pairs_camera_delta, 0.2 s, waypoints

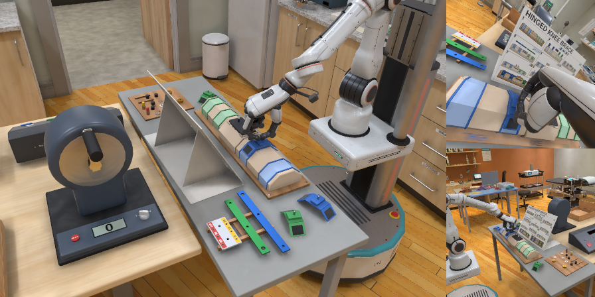R 120 -29 1299, -7 82 57, -98 6 -21, 0, tips 24 53 154, 26 75 156, 10 63 89, -14 60 80, -31 60 72. Base. Camera 825, 2 -81 -59

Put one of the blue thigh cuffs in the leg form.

position x=+0 y=-2 z=+2 rotation rx=-0.3 ry=+0.4 rz=+0.8 thumb thumb_x=+1 thumb_y=+7 thumb_z=-3 index index_x=+1 index_y=-6 index_z=-3 middle middle_x=+0 middle_y=+0 middle_z=+0 ring ring_x=+0 ring_y=+0 ring_z=+0 little little_x=+1 little_y=+0 little_z=+0 | base forward=+0 left=+0 turn_left=+0.0
